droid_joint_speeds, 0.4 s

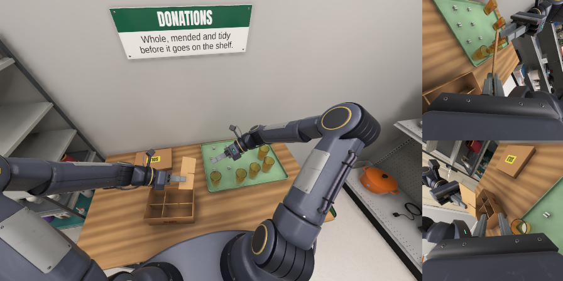R joints 35 37 22 103 29 56 -71, 445 -149 215, 1 85 -53, 58 -44 -69, 26. L joints 3 32 6 121 57 40 -83, 386 10 220, 1 -82 -57, -58 -47 66, 2. Torso joints 587. Base. Head -15 47. Camera 49 -22 800, 65 -18 -74, -26 -96 0

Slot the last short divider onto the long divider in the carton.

[-0.48, -0.14, -0.32, 0.09, -0.47, -0.39, 0.50, 0.76, -0.63, -0.19, -0.40, 0.10, -0.66, -0.31, 0.86, 1.00, 0.000, 0.000, 0.000, 0.000, 0.00, 0.00]
